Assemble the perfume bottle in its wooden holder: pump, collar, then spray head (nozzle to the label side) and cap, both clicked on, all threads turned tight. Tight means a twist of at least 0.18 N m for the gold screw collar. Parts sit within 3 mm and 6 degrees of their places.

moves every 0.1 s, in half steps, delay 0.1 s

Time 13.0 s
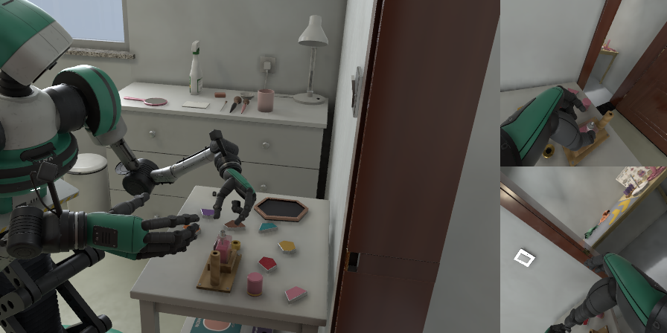C524 R469604429560508580580506440096t515488623i521606624m504606625r487607622l472604602e360655429 L494647501464557426410500544025t515481624i515425626m506456574r490460566l478461560e424662582

L502490508
hold
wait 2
Lt500503501i500496501m500500504
Lt499512502i502487502m499496521
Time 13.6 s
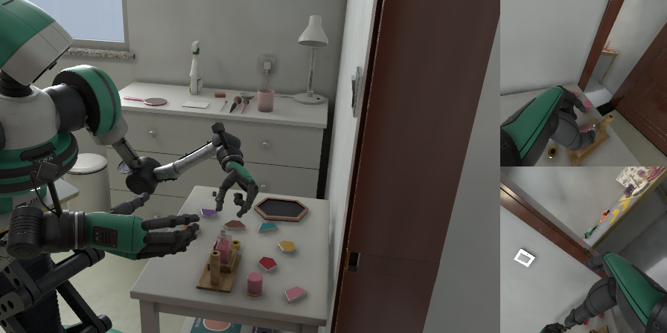C524 R469604429560508580580506440096t515488623i521606624m504606625r487607622l472604602e360655429 L495644503464557426410500544025t515481624i515425626m506456574r490460566l478461560e426661583

Lt500523501i506476500m498474543
Lt500526498i506476498m499449545
Lt500519497i506483497m500447528
Li504492498m502462508
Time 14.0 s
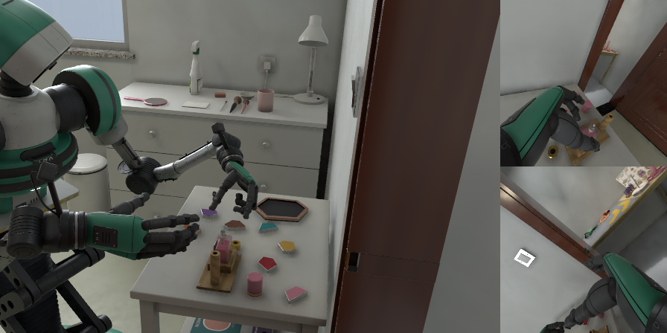C524 R469604429560508580580506440096t515488623i521606624m504606625r487607622l472604602e360655429 L495644503464557426410500544070t515503626i520402626m504433618r490460566l478461560e426661583

Lt500504499m502482500
hold
hold
L503498512511492495500t500497501i500503501m500502500
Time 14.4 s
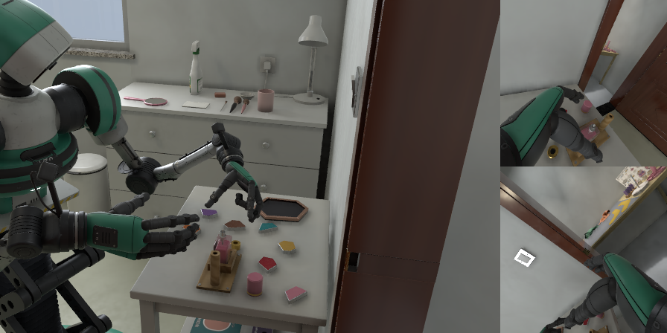C524 R469604429560508580580506440096t515488623i521606624m504606625r487607622l472604602e360655429 L495644503464557426410500544096t515512623i524394624m506395626r490460566l478461560e426661583

L506496525523482491500t500492501i500508501m500508499
L506496529526478489500t500489501i500511501m500511500
L507500526527480491500t500489501i500512500m500511500
L506508522528480492500t500488500i500511500m500512500
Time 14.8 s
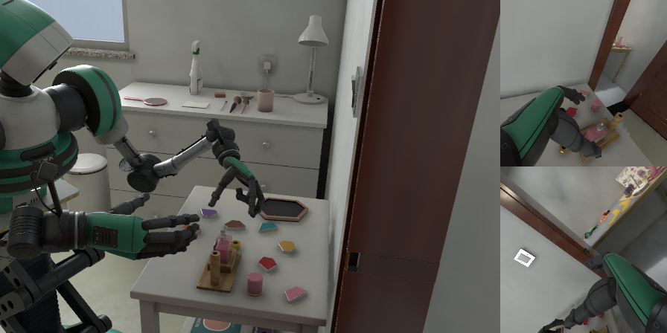C524 R469604429560508580580506440096t515488623i521606624m504606625r487607622l472604602e360655429 L497644507475568431406500534087t515505624i524403626m507402625r490460566l478461560e427660587

L506514517528478492500t500488500i500511500m500512500e504494510
L503520512526478493500t500489500i500511500m500512500
L501524509527480495500t500489500i500511500m500512500
L500528507528480497500t500490500i500511500m500511500
